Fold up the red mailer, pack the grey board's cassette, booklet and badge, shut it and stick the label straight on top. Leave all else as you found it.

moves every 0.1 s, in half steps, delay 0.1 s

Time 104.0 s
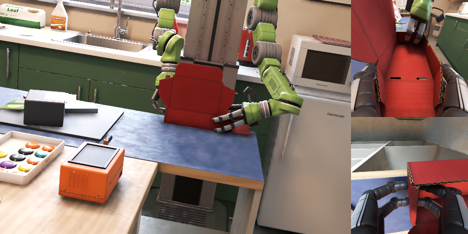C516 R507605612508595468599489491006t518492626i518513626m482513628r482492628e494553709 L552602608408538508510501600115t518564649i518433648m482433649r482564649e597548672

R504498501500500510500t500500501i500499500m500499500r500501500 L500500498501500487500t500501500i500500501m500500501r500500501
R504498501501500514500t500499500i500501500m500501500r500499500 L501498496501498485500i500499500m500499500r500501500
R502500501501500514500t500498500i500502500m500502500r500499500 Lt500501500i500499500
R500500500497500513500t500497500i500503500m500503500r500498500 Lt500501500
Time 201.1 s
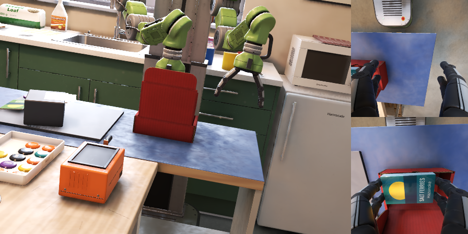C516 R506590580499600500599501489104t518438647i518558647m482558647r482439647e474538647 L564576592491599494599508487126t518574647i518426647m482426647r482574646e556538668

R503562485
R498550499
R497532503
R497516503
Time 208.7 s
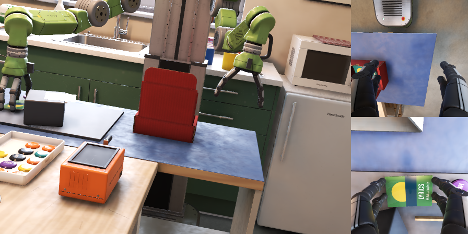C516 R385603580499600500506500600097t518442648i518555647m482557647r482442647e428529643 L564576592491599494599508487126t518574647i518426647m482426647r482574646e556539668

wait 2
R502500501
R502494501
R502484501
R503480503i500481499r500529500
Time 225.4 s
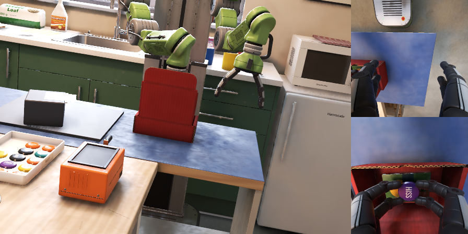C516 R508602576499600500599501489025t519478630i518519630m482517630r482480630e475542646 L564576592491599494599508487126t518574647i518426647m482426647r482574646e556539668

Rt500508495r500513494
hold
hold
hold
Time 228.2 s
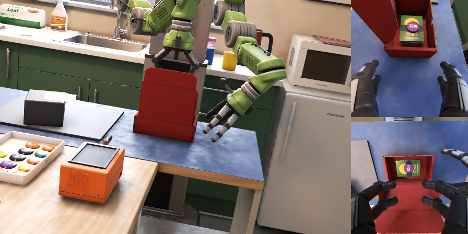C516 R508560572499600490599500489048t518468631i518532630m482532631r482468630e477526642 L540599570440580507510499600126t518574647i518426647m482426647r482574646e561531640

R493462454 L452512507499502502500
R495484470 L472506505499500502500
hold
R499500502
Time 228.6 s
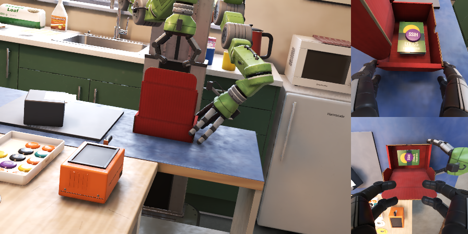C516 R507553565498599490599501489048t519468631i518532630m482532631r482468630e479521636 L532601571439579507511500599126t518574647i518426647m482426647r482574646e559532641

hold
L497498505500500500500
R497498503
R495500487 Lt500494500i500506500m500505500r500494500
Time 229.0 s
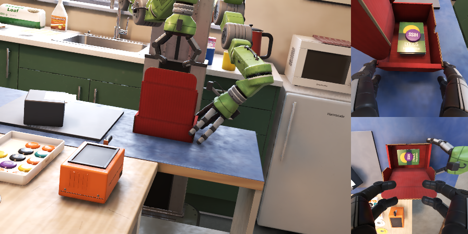C516 R507553565498599489599501489048t519468631i518532630m482532631r482468630e479522636 L532601572439579507510500599126t518574647i518426647m482426647r482574646e559532642

R491504461500502498500e501486469 Lt500489500i500511500m500511500r500488500
R492520457e500492473 Lt500488500i500512500m500511500r500488500
R495546479e498518490 Lt500494500i500501500m500511500r500489500e500500498
R500546518 Lt500499501i500505502m500502501r500498501
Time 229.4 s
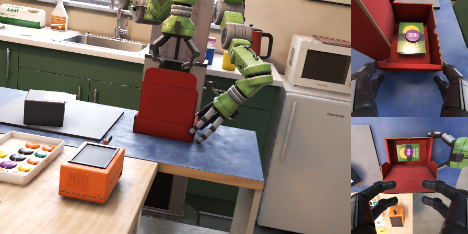C516 R506556558499599490599500489048t519468631i518532630m482532631r482468630e478522631 L532601571439579507510500599117t518566646i518433646m482437647r482562647e559533642

R505520563 Lt500493503i500516504m500510503r500490503
R507504587 Lt500486504i500528504m500519503r500481503
R508510593 Lt500482504i500529503m500522502r500477502
R507522589 L499498502t500479502i500531501m500520499r500480499
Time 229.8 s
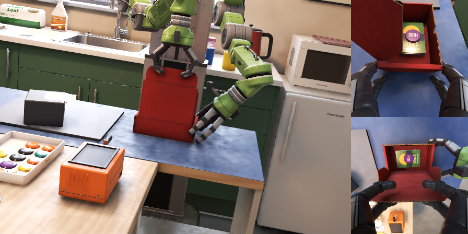C516 R507561570499599488599499489048t518468631i518532630m482532631r482468630e476529644 L532601572438579507511500599116t518567647i518435647m482450650r482549650e559532642

R508534583 Lt500479502i500531502
R509546578
R507554570m500499500 Lt500485502i500527502m500496500r500504500
R505562565 Lt500489502i500521503m500488501r500511501
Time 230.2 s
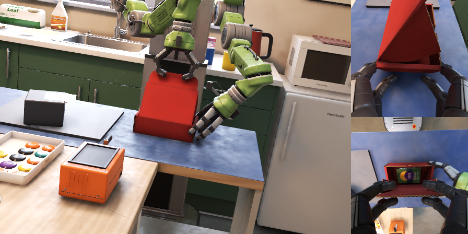C516 R509569588499599488599499489048t518468631i518532630m482532630r482468630e473538658 L532601572439579507511500599116t518565646i518433646m482465648r482534648e559533642

R504570559 Lt500492502i500517503m500484500r500515500
R503576547 Lt500493502i500514503m500485500r500515500
R503582536 Lt500494502i500512503m500488499r500512499
R502582526504500499500 Lt500495502i500510502m500491499r500510499
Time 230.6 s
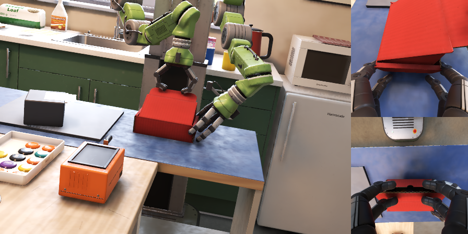C516 R510585599499599489599500488048t519468631i518532630m482531630r482468630e469547667 L532601572439579507511500599119t518568646i518432646m482449649r482549649e559532641

R501580520506500499500 Lt500491503i500515503m500499500r500501500
R501568512506500499500 Lt500485503i500523503m500511500r500490500
R498554509506500499500m500501501 Lt500478503i500532503m500521500r500479500
R498542507 Li500532503r500481500
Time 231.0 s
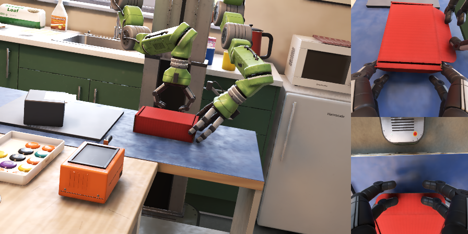C516 R511601602499600493599500488048t519468631i518532630m482530629r482470629e467551669 L532601572439579506511500599116t518566646i518434646m482450649r482549648e559532641

R496526501m500502502r500498502 Li500533503
R496506493502500500500 Lt501487502i500528503m500499500r500500501
R496478482r500498502 Lt501492502i499522504m500490501r500510501
R496460476496500499500m500501500 Lt500495501i499518503m500485500r500515500
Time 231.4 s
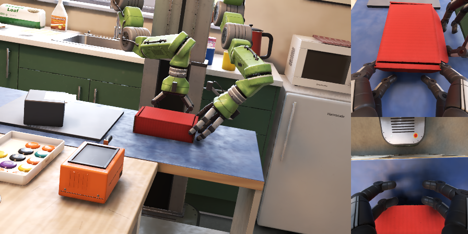C516 R511605602499600495599500488048t519468631i518532630m482532631r482468631e468551668 L532601571439579506510500600116t518563647i518431645m482463649r482536649e559532641

R496450468490500500500 Lt500498501i499517504m500485500r500515499
R495450460484500502500 Lt500499501i500516504m500488499r500512499
R493456452480502503500 Li500515504m500491499r500510499
R493462444478502503500r500500499 Lt500496501i500521505m500499500r500502500
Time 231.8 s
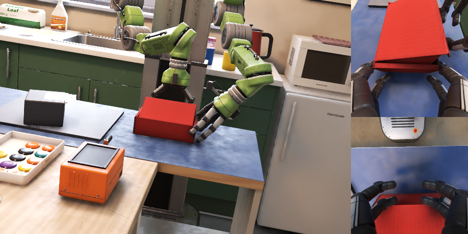C516 R510596595499599486599500489048t519468631i518532630m482531631r482467632e469550666 L532601571439579506509500600120t519565647i518429644m482446649r482552649e559532641

R492464432474502502500r500501499 Lt500490501i500529504m500509500r500491500
R493474444478500501500 Lt500483502i500537503m500520500r500479500
R497488478488500503500 Lt500483502i500536503m500519500
R500496516 Li500534503
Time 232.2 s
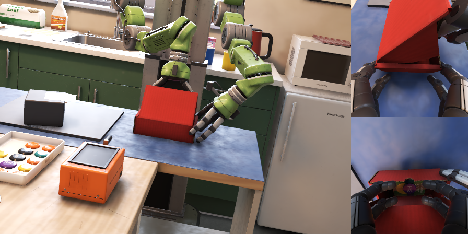C516 R508590583497596471599499489048t519468631i518532630m482532631r482468631e470549664 L532601571439579506510499600115t519564647i518433645m482456649r482542649e559532641

R504496552502502500500m500501500 Lt499487502i500530503m500501500r500499500
R505484571504502499500 Lt499491502i500523504m500491501r500509501
R505468573506500499500 Lt500494501i500519503m500486500r500514500
R504446550m500499500 Lt500495502i500515504m500485500r500515500
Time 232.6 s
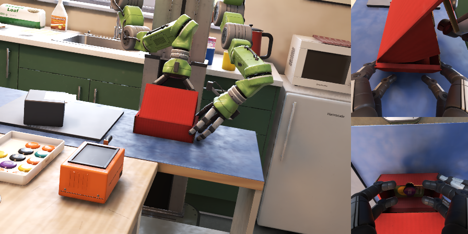C516 R510588594497596472599500488048t519468631i518532630m482533631r482468631e467550671 L532601572439579506510500599117t518566646i518433645m482459649r482540649e559532642

R502420516 Lt500495502i500513503m500487499r500512499
R499428496 Lt500495502i500511503m500490499r500510499
R499462496 Lt500491502i500515503m500498499r500502499
Lt500486502i500523503m500510500r500491500
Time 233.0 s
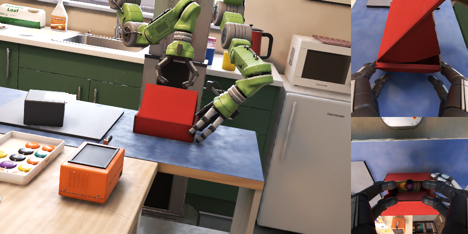C516 R510574597498596473599499488048t519468631i518532630m482532631r482468631e469546669 L532601571439579507510500599119t518568646i518433646m482444649r482554648e559532641

Lt500479503i500533503m500521500r500479500
Li500533503
Li500533503
Lt500486502i500528503m500500501r500500501
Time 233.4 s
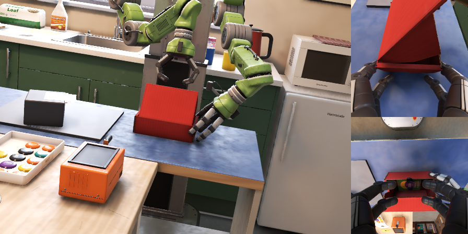C516 R510573597497596474599500488048t519468631i518532630m482532631r482468631e469546669 L532601572439579506510500599115t518565646i518434646m482462649r482537648e559532642

L499498502t500490502i500522503m500490500r500510500
Lt500493502i500518503m500486500r500514500
Lt500495502i500515503m500485499r500515499
Lt500495502i500513503m500488499r500512499
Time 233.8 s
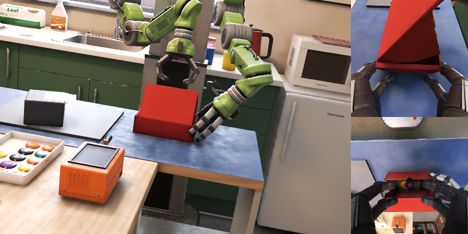C516 R510574597497596474599500488048t519468631i518532630m482532631r482468631e469546669 L532601572439579506510500599118t518567646i518433645m482454649r482545649e559532642

Lt500495502i500510503m500490499r500510499
R499500496 Lt500492502i500514503m500497500r500503500
R497500472500502500500 Lt500487503i500522504m500508501r500492501
R497506451e513486468 Lt500481503i500531503m500519501r500481501
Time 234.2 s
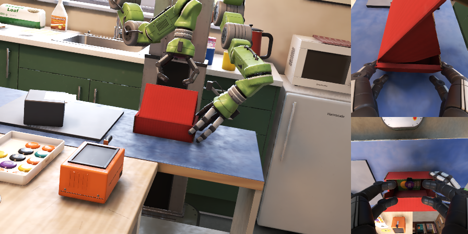C516 R510574596497596474599500488048t519468631i518532630m482532631r482468631e470545667 L532601572439579506510500599118t518567646i518433646m482444648r482555648e559532642

R497526470e503496485 Lt500480503i500533503m500520501r500480500
R500544498
R498546511 Lt500483503m500506500r500494500
R498534507 Lt500488502i500525503m500494500r500506500
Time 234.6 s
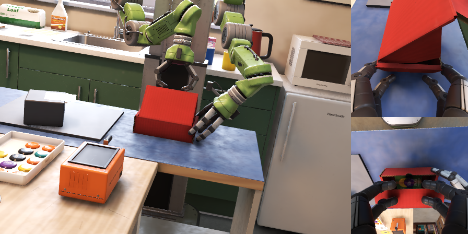C516 R510580591497597474599500487048t519468631i518532630m482532631r482468631e469546667 L532601571439579507510500599115t518565646i518434646m482463649r482535648e559532642

R498534500 Lt500492502i500520503m500487500r500513501
R499534494 Lt500494501i500517503m500484499r500516500
R497536497 Lt500496501i500515503m500486499r500514499
R498536500 L499498502t500497501i500513503m500489499r500511499
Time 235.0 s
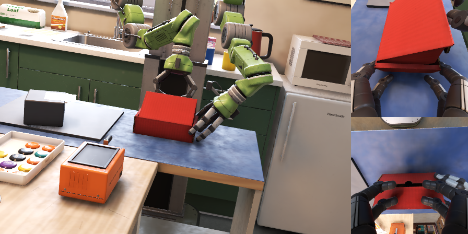C516 R510588591497596474599500488048t519468631i518532630m482530630r482468631e469549668 L532601571439579506510500600119t518566646i518431645m482451649r482547649e559532641

R499534504m500502501 Lt500496501i500516503m500496499r500504499
R497530505 Lt500492502i500525504m500505500r500495500
R497522505m500503502 Lt500486503i500534504m500517501r500484501
R499514504m500503502 Lt500484502i500538503m500519500r500481500
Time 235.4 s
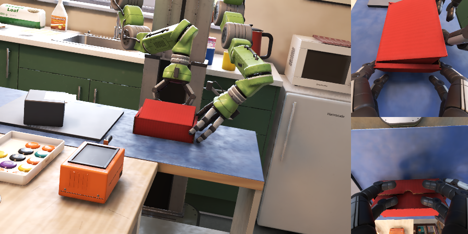C516 R510595592497596474599500488048t519468631i518532630m482530630r482468631e467550670 L532601571439579506509500600117t518564647i518431645m482448648r482551648e559532641

R501500514502502500500m500503502 Li500537503m500515500r500485500
R502482524506502501500 Li500535504
R500462516512500499500m500503501 Lt500490502i500527504m500495501r500505501
R498446500516500498500m500500499 Lt500492502i500521503m500488500r500512500
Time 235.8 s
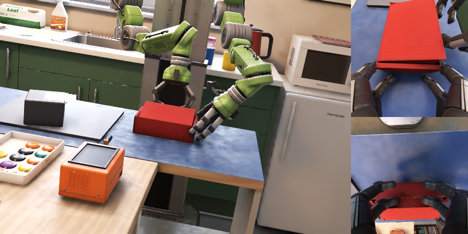C516 R510594595497597477599500487048t519468631i518532630m482533631r482468631e468549669 L532601571439579506510500599115t518565646i518433646m482464649r482534648e559532642

R497446480520500497500m500499499 L499498502t500495502i500517504m500484500r500516500
R496456468522500499500 Lt500495502i500514503m500486499r500514499
R496474476514500499500m500499500 Lt500495502i500512503m500488499r500511499
Lt500493502i500514503m500494499r500505499
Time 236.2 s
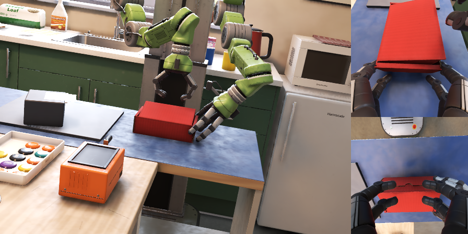C516 R510584590499600490599500487048t519468631i518532630m482533631r482468631e472543659 L532601572439579506510500599120t518568646i518432646m482448649r482550649e559532642

Lt500488502i500520503m500505500r500495500
Lt500481503i500529503m500517500r500484500
Lt500480503i500533503m500520500r500481500
R499498502 Li500533503m500515500r500485500
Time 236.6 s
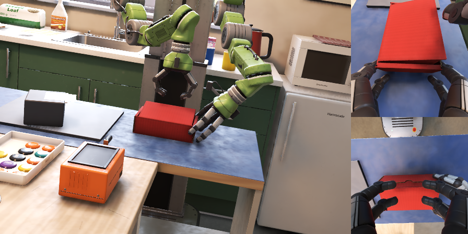C516 R510583590499600491599500487048t519468631i518532630m482532631r482468631e472543659 L532601572439579506510500599115t518565646i518434646m482454649r482545648e559532642

Lt500491502i500517503m500501500r500499500
Lt500501500i500500501m500489500r500511500
Lt500501500i500499500m500487500r500513500
Lt500501500i500499500m500489500r500511500
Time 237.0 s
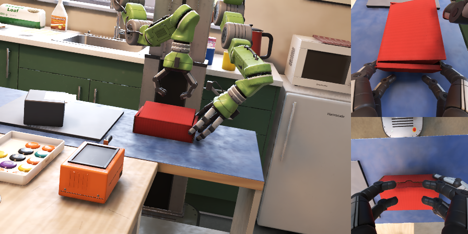C516 R510583590499600491599500487048t519468631i518532630m482532631r482468631e472543659 L532601572439579507511500599120t518567646i518431646m482457649r482542648e559532642

Lt500501500i500500501m500493500r500507500
Lt500502500i500499501m500495500r500505500
Lt500506501i500495501m500484500r500515500
Li500495501m500480499r500522499
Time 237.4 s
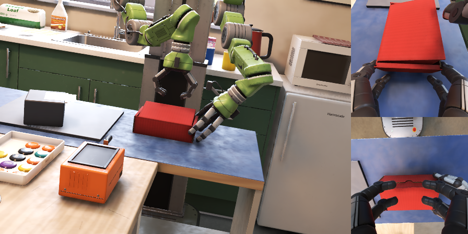C516 R510583590499600491599500487048t519468631i518532630m482532631r482468631e472543659 L532601572439579507511500599125t518570646i518428646m482448649r482551649e559532641

Lm500482498r500520498
Li500501501m500490498r500512498
hold
Lt500499500i500503500m500498499
